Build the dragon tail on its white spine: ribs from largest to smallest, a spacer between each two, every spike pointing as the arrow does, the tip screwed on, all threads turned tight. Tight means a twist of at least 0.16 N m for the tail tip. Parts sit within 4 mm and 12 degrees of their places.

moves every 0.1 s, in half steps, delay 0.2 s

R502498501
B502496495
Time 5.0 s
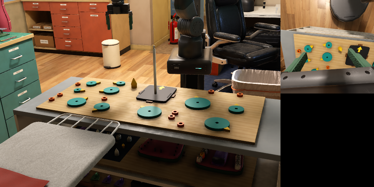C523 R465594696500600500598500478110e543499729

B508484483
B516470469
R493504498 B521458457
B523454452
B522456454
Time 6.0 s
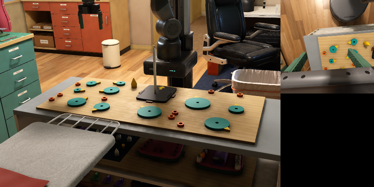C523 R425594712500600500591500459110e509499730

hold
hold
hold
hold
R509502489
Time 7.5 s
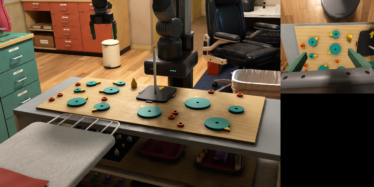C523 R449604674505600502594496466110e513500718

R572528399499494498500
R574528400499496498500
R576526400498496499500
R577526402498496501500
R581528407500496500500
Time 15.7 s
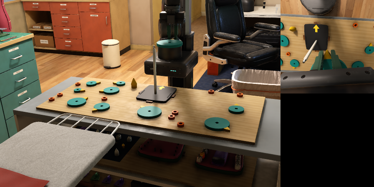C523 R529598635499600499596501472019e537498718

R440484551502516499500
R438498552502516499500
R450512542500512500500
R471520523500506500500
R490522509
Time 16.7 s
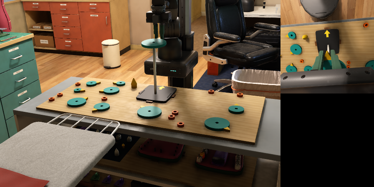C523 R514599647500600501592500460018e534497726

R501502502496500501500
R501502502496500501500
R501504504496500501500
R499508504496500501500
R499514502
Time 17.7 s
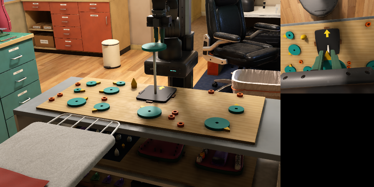C523 R515605648499600497592500460018e534497725

R501534502
R499536502
R499538502
R500538500
R500538500
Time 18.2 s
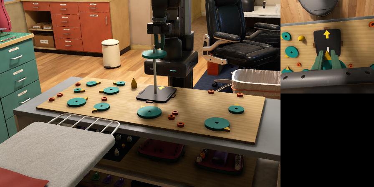C523 R515615648499600497592500460018e534498719

R501538502
R501538502
R501538502
R501540502
R498540501
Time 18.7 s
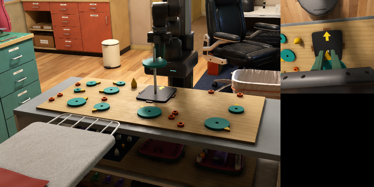C523 R515626648499600498592500460018e534500710

R498538501
R501538502
R501538502
R501538502
R501538502
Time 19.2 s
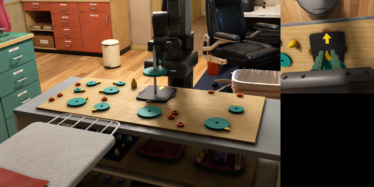C523 R515637648499600498592500460018e533503701

R501538502
R498538501
R498538501
R501538502
R501538502
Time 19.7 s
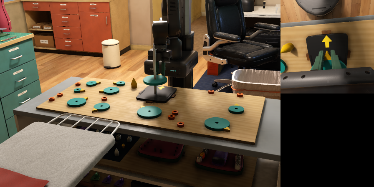C523 R515647648499600498592500460018e533508691

R501538502
R501536502
R501532502
R499528502
R499522502
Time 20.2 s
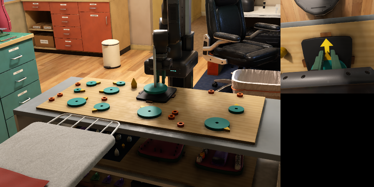C523 R515658648499600498592500460018e533514681

R501518502500500500526
R501510502
hold
hold
hold
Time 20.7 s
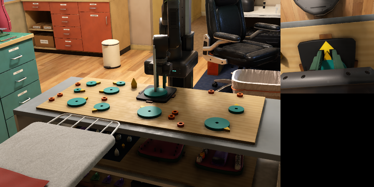C523 R515662648499600498592500460044e532516677

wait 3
R503490510
R504480520
R492462530501496502500
R470450532502492501500
R436444530506486500500
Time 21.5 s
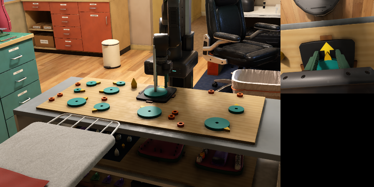C523 R515659650499600498592500460044e533513682

R408446521508482500500
R391454512513478500500
R383462508515476502500
R379476501518474505500
R377488493523474506500
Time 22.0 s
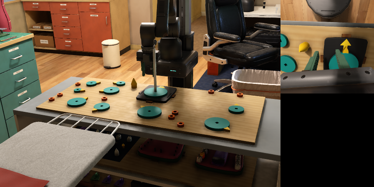C523 R494646656499600505597503475044e521508693

R375498487525474507500
R374506484527472506500
R377512481530472508500
R378514476532472509500
R378516476532472509500
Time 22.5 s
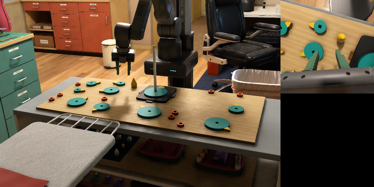C523 R461644654492596525600509501044e504518682

R378516476531470507500
R378516476533470507500
R377516474534472509500
R377518474532472509500
R377516474532472509500
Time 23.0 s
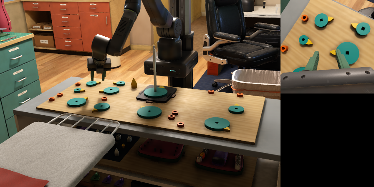C523 R429648648477585548595509529044e488539667

R381514473531472507500
R390516475530474508500
R409516481523476508500
R429516492519482507500
R454514499512488505500
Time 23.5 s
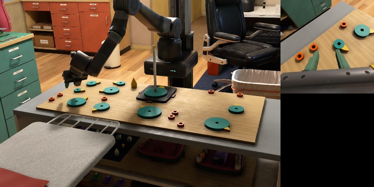C523 R398652642460567562585502552044e474564660

R476514503
R490506503501496502500
hold
hold
hold
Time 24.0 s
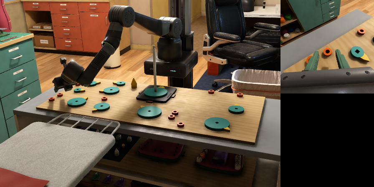C523 R388655642454562564581500559044e471570659

hold
hold
R504498501
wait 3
R498506507
R492518515
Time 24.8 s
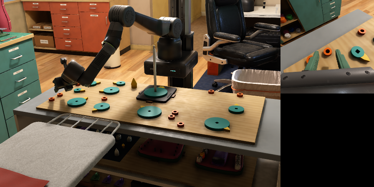C523 R389655642454562563581500559044e471570659

R486528523
R485532525
R487526521
R492516515
R498506507
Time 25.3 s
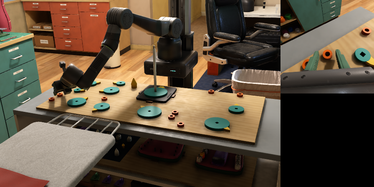C523 R385662647454562564581500559044e468574660

hold
hold
R502496499500500500460
R502498501500500500460
R502498501500500500460
hold
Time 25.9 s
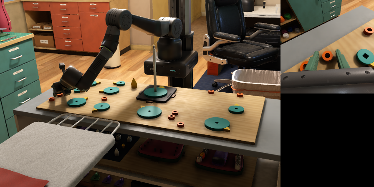C523 R385663648454562564581500559044e467574661

R501498502501500502473
hold
R502498501500500500500
hold
hold
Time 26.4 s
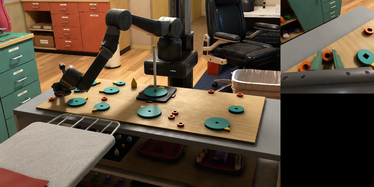C523 R384663648454561564581500559026e467575661

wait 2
R502484501
R506468500
R526446496500498500500
R552432491502496499500
R581424486502492499500
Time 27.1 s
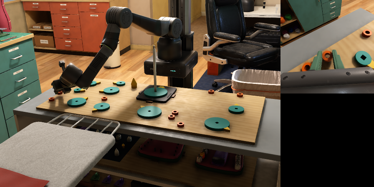C523 R386657648453562563580500559026e469569661

R602430484502492499500
R609432486500490500500
R609436486500490500500
R611436487500490500500
R611436486499488498500
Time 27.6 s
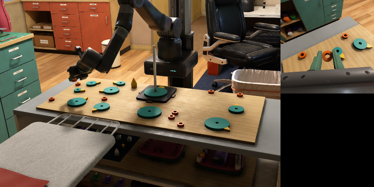C523 R411639643447561559575500567026e487545663

R611436486499488498500
R611436486500488500500
R611438487502488499500
R612438489502488499500
R612438489500486500500
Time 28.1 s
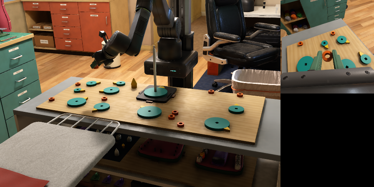C523 R441622638441561553566499575026e509527668

R610438492500486500500
R611438494500486500500
R609438494500486500500
R611440494500486500500
R612444491500484500500
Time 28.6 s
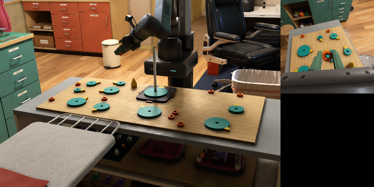C523 R470606635434561544555500583026e528514680

R614454491499484498500
R610466492499486498500
R596482492499488498500
R577496493500492500500
R548508498500494500500
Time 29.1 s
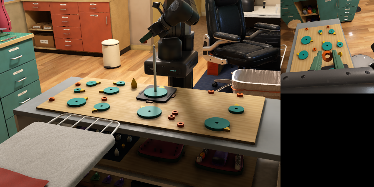C523 R499595633429561534543500590026e542509689

R523514499
R507510502
hold
hold
hold
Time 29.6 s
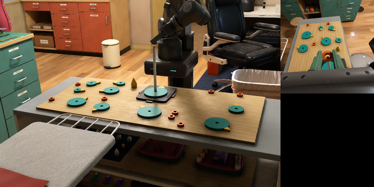C523 R506597632428561532541500591026e546510688

hold
hold
R497498503
R495498504
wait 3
R499506502
R499514502
R499520502
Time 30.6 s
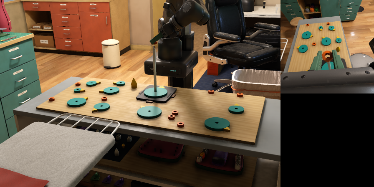C523 R506597632428561532541500591026e545510688

R499522504
R499524504
R499528502
R499542502499500498500
R499556502
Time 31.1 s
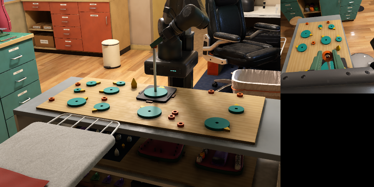C523 R506603632428561532541500591026e546512685

R501572502
R501582502
R499586502
R499586502
R499586502
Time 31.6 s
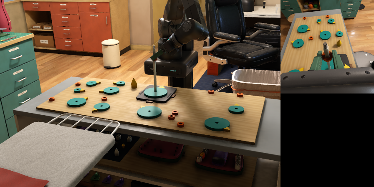C523 R506621632428561532541500591026e548520674

R499584502
R499584502
R499582502
R501572502
R501558502
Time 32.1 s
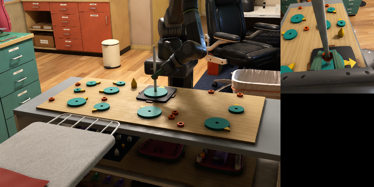C523 R505645632428561532541500591026e551533660

R499540502
R499522502500500500518
R499510502
hold
hold
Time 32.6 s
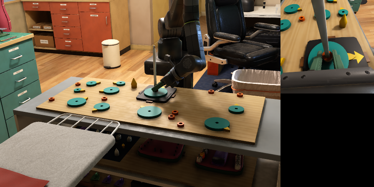C523 R505657632428561532541500591026e552540655

hold
hold
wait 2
R508492500500500500540
R517482493500498500540
R524470476500496500540
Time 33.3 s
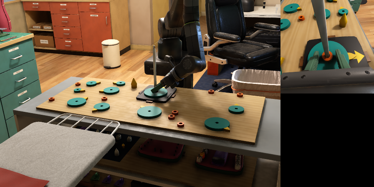C523 R506657632428561533541500591044e552540655

R529466456500492500540
R526474425499482498534
R516488399499476498500
R505498386498472501500
R498504382498470501500
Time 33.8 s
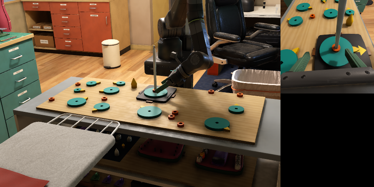C523 R512650616425562524530499596110e555540655

R493506387498468501500
R492508398498472501500
R488516420500478500500
R487524441500484500500
R484520467498490501500
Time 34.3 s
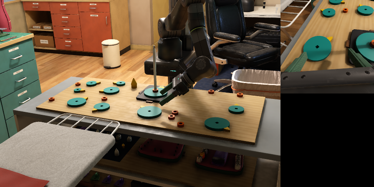C523 R511653588421562505506499600110e554551648

R484514488
hold
hold
R499498502
hold
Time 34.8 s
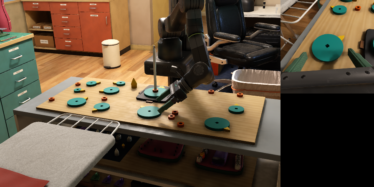C523 R508656583421561501501500600110e552555645

R497500503
R495506504
R490516503
R478526503
R465530502
R457520503
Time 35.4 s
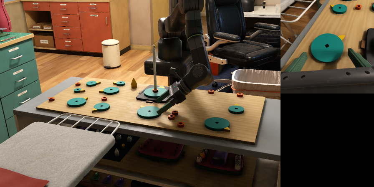C523 R505660583421561501501500600110e550557644

R461508503
R471500502
R480498502500500500460
R488498502500500500460
R494498502500500500460
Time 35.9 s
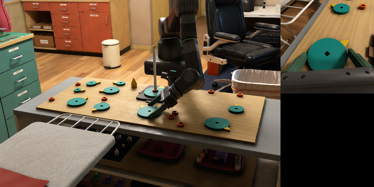C523 R497663583421561501501500600110e545559643

hold
hold
R499498502500500500490
R499498502500500500490
R499498502500500500490
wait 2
R499484502
R499466504
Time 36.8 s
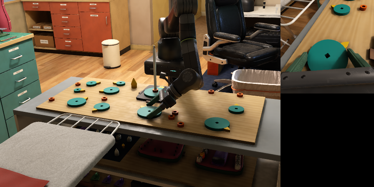C523 R496663583421561501501500600106e545559643

R496438514500506500500
R491414526500512500500
R485394540498520501500
R479386556498526501500
R479384563500528500500
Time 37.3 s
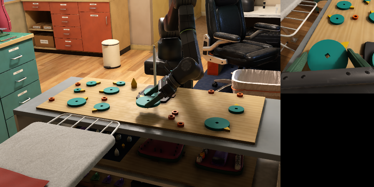C523 R494645588421561507509500600106e544546649

R479384563500530500500
R479384563501532502500
R478384565501532502500
R485386569500530500500
R495390573497528497500
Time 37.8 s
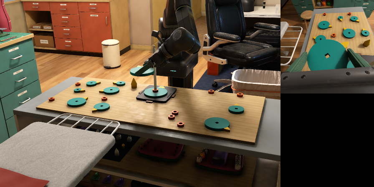C523 R489615604426561528536501593106e539528663

R512402580493528496500
R526418586491530497500
R546450582496538499500
R559482572504548499500
R561508551508546500500
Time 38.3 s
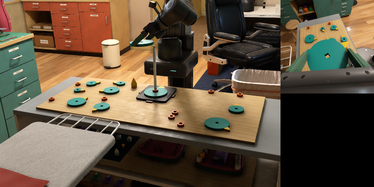C523 R494592625438565543560505580106e538513681

R552520534511540501500
R535524521509526502500
R518522511506514500500
R508512506
hold
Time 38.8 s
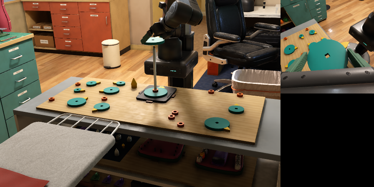C523 R506597633454561564581500559106e540517676

hold
R499500502
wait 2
R499506502
R499514502
R499522502
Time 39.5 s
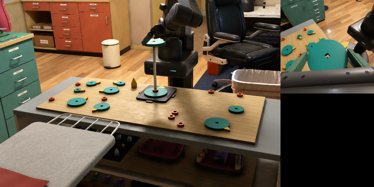C523 R506597633454561564581500558106e541518675

R499524502
R499528504
R499534504
R501552502
R501570502
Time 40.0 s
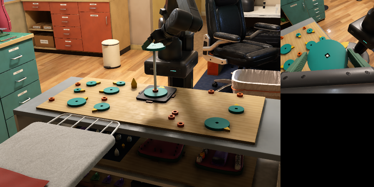C523 R506604633454561565581500558106e541520672

R499584502
R499590502
R499592502
R499590502
R499590502
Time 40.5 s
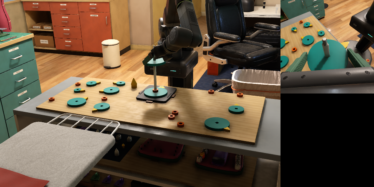C523 R506625633454561565581499558106e542530662

R501590502
R501580502
R499564502
R499544502
R499526502498500499510
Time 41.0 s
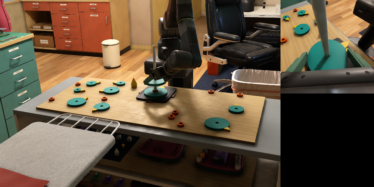C523 R506648633454561565581499558106e543542652

R501512502
hold
hold
hold
hold
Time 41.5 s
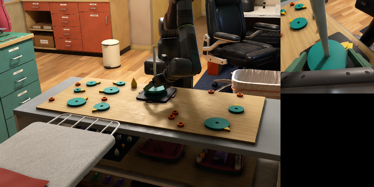C523 R506654633454562564581500558110e543545650

hold
R503490495
R510480484
R520468463499492498500
R526462440499480496460
R528472414498462494460
R528490393498448494460
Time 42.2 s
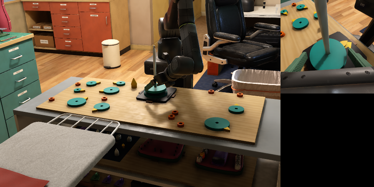C523 R509649627452562562579499562110e546544651

R531506382496442495500
R533516379495444497500
R535518381495446497460
R540516382496446499472
R544512382496446501500
